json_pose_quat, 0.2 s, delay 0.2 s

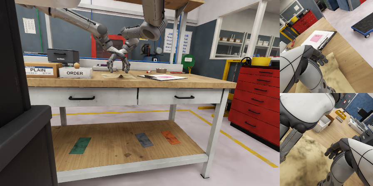R 734 -241 893, 0 2 -100, -9 100 2, 76, tips 11 5 134, 25 97 135, 6 97 135, -11 98 131. L 604 -248 892, 0 -2 -100, -9 100 -2, 76, tips 11 -5 134, 25 -97 136, 6 -98 135, -12 -98 131. Camera -224 -185 967, 94 -23 -25, -22 -97 6
{"right": {"position": [0.734, -0.241, 0.893], "rotation": [0.000, -0.047, 0.999, 0.008], "gripper": 0.076, "thumb": [0.011, 0.005, 0.134], "index": [0.025, 0.097, 0.135], "middle": [0.006, 0.097, 0.135], "ring": [-0.011, 0.098, 0.131]}, "left": {"position": [0.604, -0.248, 0.892], "rotation": [0.003, 0.044, -0.999, 0.009], "gripper": 0.076, "thumb": [0.011, -0.005, 0.134], "index": [0.025, -0.097, 0.136], "middle": [0.006, -0.098, 0.135], "ring": [-0.012, -0.098, 0.131]}}

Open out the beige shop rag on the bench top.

{"right": {"position": [0.733, -0.235, 0.894], "rotation": [0.000, -0.054, 0.999, 0.008], "gripper": 0.077, "thumb": [0.011, 0.004, 0.134], "index": [0.025, 0.098, 0.135]}, "left": {"position": [0.604, -0.248, 0.894], "rotation": [0.001, 0.057, -0.998, 0.009], "gripper": 0.077, "thumb": [0.011, -0.004, 0.134], "middle": [0.006, -0.097, 0.135], "ring": [-0.011, -0.098, 0.131]}}
